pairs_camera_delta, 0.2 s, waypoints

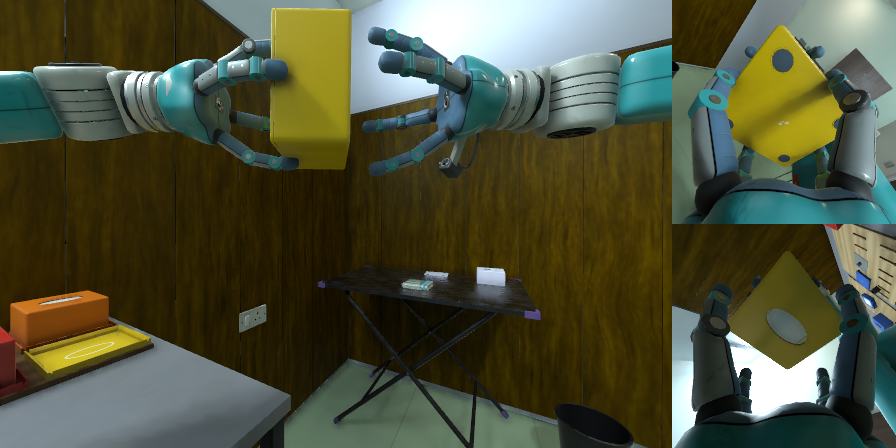R 47 -134 286, -100 1 1, -1 1 -100, 126, tips 0 -72 123, 72 0 123, 0 72 123, -72 0 123. L -53 -131 283, 100 1 0, 1 -100 -1, 110, tips 0 61 125, 64 0 124, 0 -62 125, -64 0 124. Base. Head 0 0. Camera 243, 0 -100 0

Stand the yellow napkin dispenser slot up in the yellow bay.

R: position x=+0 y=+0 z=-1 rotation rx=+0.1 ry=+0.0 rz=+0.0 thumb thumb_x=+0 thumb_y=+0 thumb_z=+0 index index_x=+0 index_y=+0 index_z=+0 middle middle_x=+0 middle_y=+0 middle_z=+0 ring ring_x=+0 ring_y=+0 ring_z=+0 | L: position x=+2 y=-3 z=+0 rotation rx=+0.0 ry=+0.5 rz=-0.5 grip=-15 thumb thumb_x=+0 thumb_y=-38 thumb_z=-2 index index_x=-61 index_y=-1 index_z=-10 middle middle_x=-1 middle_y=+59 middle_z=-10 ring ring_x=+61 ring_y=-1 ring_z=-11 | base forward=+0 left=+0 turn_left=+0.0
